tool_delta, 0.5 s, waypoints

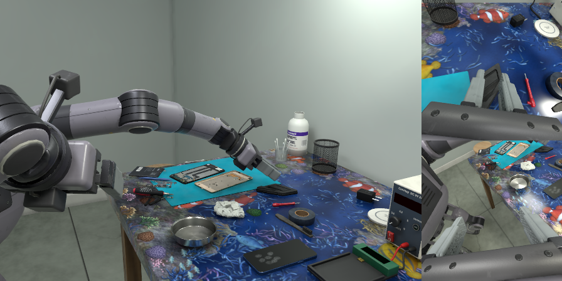R -177 208 471, -1 59 81, 100 2 1, 94. L 184 412 1036, 79 61 5, 6 1 -100, 27. Camera 472, 0 29 96, 100 0 0

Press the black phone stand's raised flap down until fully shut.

R500500500 L501500424500499500567
